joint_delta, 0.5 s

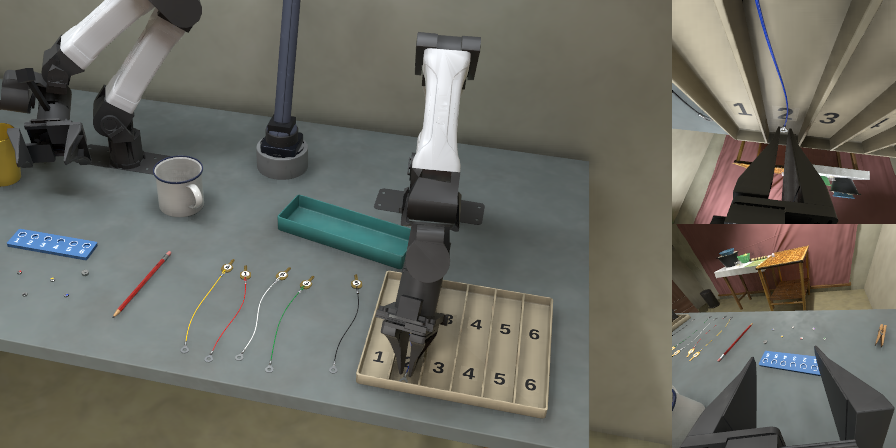R joints -65 -35 164 37 20 106, 274 -343 927, 89 32 -33, 34 -94 -1, 75. L joints -5 19 110 18 83 -11, 493 329 819, 55 -7 -83, 14 99 1, 11. Camera 1375 409 1731, -78 -17 -60, -23 97 2

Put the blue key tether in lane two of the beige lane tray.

L500501501498500500505
